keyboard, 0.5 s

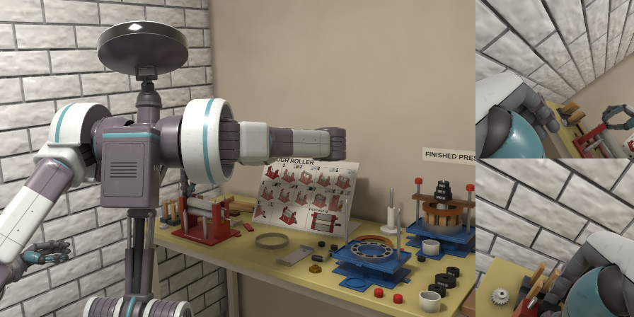R -228 509 1828, -16 98 10, -60 -18 78, 17, tips 26 44 153, 29 75 157, 6 89 154. L -614 593 1445, 96 4 28, 28 3 -96, 60, tips 21 -18 153, 30 -98 155, 6 -98 154. Base. Camera 675, -1 20 98, 100 5 0

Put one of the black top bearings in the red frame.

R> z19 thumb 10 -34 3 index 0 13 4 L> x1
